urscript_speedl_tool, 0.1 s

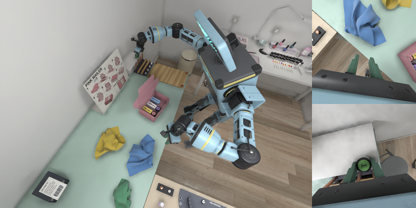R -109 963 1214, -23 97 9, 34 -1 94, 40. L 132 881 344, -27 96 -4, -16 0 99, 30. Base. Camera 1037, 6 82 56, 100 -8 0

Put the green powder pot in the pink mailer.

speedl(in_tool([0.003, -0.007, -0.030, 0.00, 0.00, 0.00]), a=5) # right
rq_move(172) # right
speedl(in_tool([0.000, 0.000, 0.000, 0.00, 0.00, 0.00]), a=5) # left
rq_move(185) # left
set_base([0.000, 0.000, 0.00])
